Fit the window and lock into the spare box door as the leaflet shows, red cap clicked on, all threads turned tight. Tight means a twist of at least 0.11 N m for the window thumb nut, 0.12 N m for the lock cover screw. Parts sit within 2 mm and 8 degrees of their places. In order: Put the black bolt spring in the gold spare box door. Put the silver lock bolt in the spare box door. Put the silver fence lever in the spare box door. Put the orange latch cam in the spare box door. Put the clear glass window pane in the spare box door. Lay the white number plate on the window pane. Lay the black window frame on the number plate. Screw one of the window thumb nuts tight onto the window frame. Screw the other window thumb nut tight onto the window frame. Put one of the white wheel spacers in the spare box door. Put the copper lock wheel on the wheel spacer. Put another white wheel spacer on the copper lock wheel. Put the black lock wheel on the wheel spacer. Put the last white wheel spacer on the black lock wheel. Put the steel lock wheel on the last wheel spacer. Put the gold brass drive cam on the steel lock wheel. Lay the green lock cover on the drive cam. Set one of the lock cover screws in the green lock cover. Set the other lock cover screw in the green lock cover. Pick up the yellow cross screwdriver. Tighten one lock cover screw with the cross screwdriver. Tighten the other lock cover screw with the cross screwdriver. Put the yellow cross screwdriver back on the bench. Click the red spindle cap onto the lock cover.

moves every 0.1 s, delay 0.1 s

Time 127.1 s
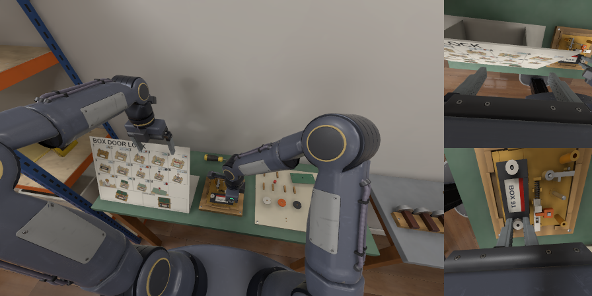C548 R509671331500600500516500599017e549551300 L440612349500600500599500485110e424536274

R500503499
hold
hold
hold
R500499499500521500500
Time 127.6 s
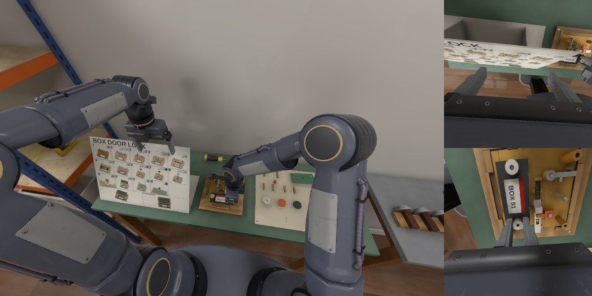C548 R509672331500600500516500599017e548552301 L440612349500600500599500485110e424536274

R500499499500541500500
R501499499500552500500
R501499499500552500500
R501499499500552500500
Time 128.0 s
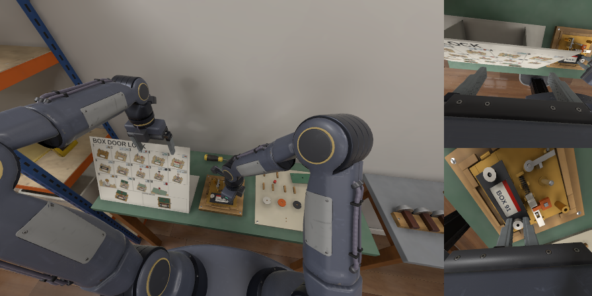C548 R509672331500600500565500576017e542550298 L440612349500600500599500485110e424536274

R501499499500552500500
R501499499500552500500
R500499499500552500500
R500499499500552500500
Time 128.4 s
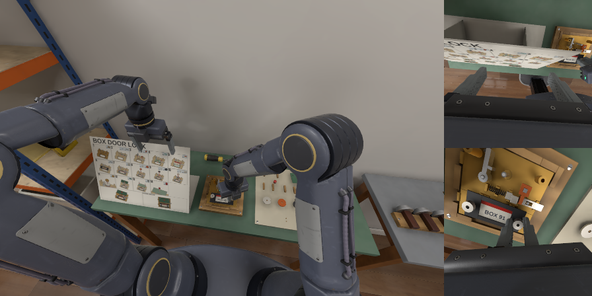C548 R509672331500600500599500512017e534548294 L440612349500600500599500485110e424536274

R500499499500552500500
R500499499500552500500
R501499499500552500500
R501499499500552500500
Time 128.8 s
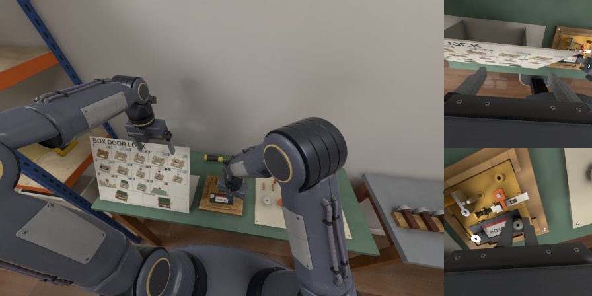C548 R509672331500600500581500442017e525548290 L440612349500600500599500485110e424536274

R501500499500552500500
R501500499500551500500
R501500500500548500500
R500499500500532500500
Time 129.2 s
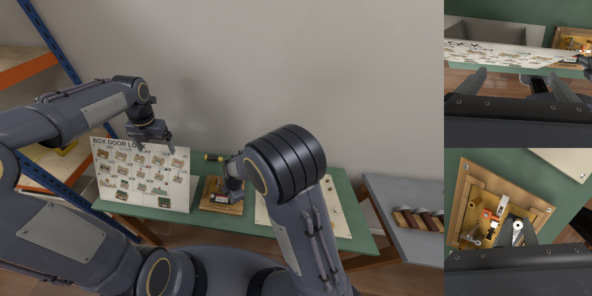C548 R509672331500600500530500405017e519549287 L440612349500600500599500485110e424536274

R500499500500513500500
hold
hold
R500499500500499500510
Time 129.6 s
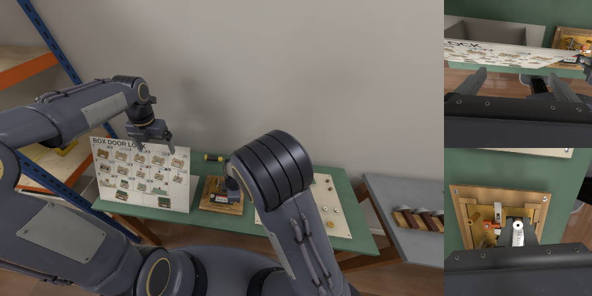C548 R509672331500600500501500400017e515550285 L440612349500600500599500485110e424536275

R500499500500499500508
hold
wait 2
R501500498
R501500498500496500500
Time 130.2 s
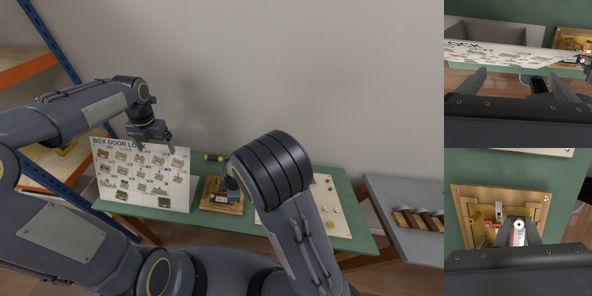C548 R509672331500600500501500400025e516550285 L440612349500600500599500485110e424536274

R501500498500476500500
R501499499500455500500
R502499499500443500500
R501500499500442500500
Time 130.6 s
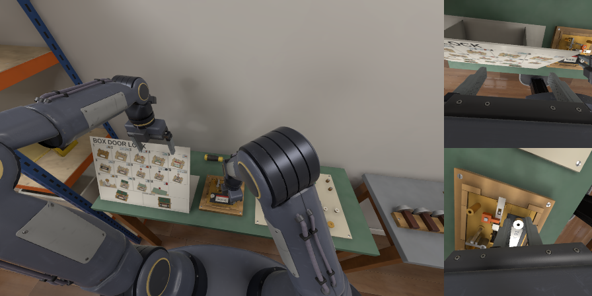C548 R509672331500600500533500405025e519549287 L440612349500600500599500485110e424536274

R501500499500442500500
R501499499500441500500
R501499499500442501500
R501499499500442500500
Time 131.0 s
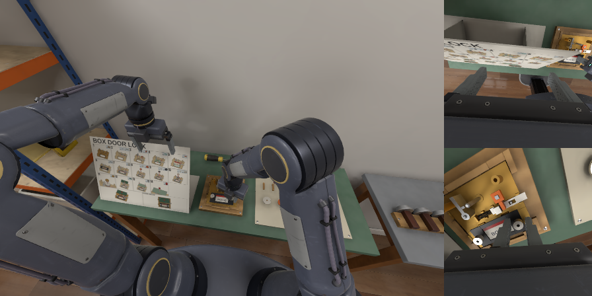C548 R509672331500600500592500461025e529548292 L440612349500600500599500485110e424536274

R501500499500442500500
R500499499500442500500
R501499499500442500500
R501499499500442500500
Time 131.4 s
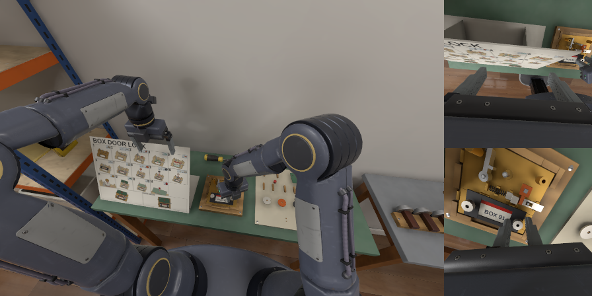C548 R509672331500600500586500551025e540549297 L440612349500600500599500485110e424536274

R501500499500442500500
R500500499500442500500
R500500499500441500500
R501499499500442500500
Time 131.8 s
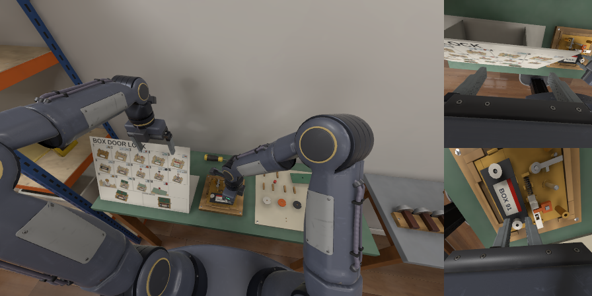C548 R509672331500600500530500595025e547551300 L440612349500600500599500485110e424536274

R501499499500441500500
R501500498500442500500
R500500498500441500500
R500500499500441500500
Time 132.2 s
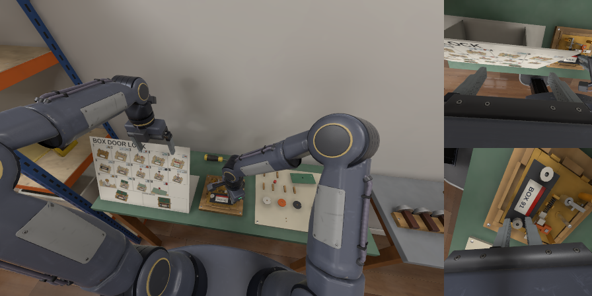C548 R509672331500600500451500587025e555555304 L440612349500600500599500485110e424536274

R500499499500441500500
R501499499500446500500
R501499499500464500500
R501500499500485500500
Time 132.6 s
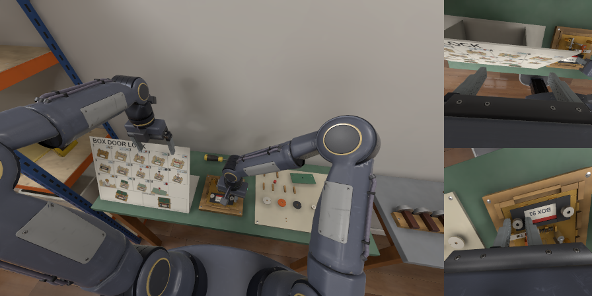C548 R509672331500600500403500524025e562560308 L440612349500600500599500485110e424536274

hold
R500500499500500500475
hold
hold
